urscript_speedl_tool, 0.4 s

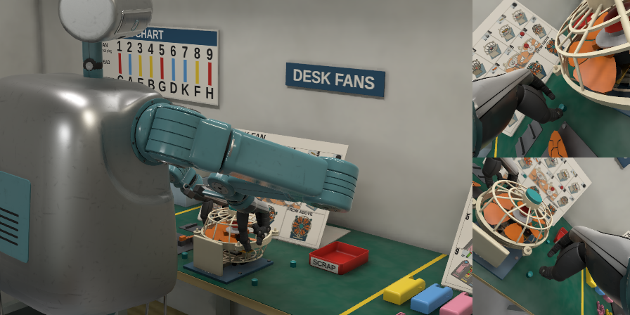R 47 574 1545, 4 100 5, 64 -6 76, 15, tips 15 25 124, 15 66 125, 6 43 74. L -45 635 1810, 7 100 3, -88 8 -47, 14, tips 15 -26 124, 15 -67 125, 6 -44 75. Base. Camera 1478, 0 23 97, 100 -1 0

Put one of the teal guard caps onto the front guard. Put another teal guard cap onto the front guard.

speedl(in_tool([-0.015, -0.017, 0.127, -0.04, -0.05, 0.80]), a=5) # right
rq_move(220) # right
set_thumb([-0.001, -0.007, 0.004]) # right
set_index([-0.002, 0.014, 0.003]) # right
set_middle([0.000, 0.000, 0.003]) # right
speedl(in_tool([0.000, 0.000, 0.000, 0.00, 0.00, 0.00]), a=5) # left
rq_move(217) # left
set_thumb([0.000, 0.000, 0.000]) # left
set_index([0.000, 0.000, 0.000]) # left
set_middle([0.000, 0.000, 0.000]) # left
set_base([0.000, 0.000, 0.000])
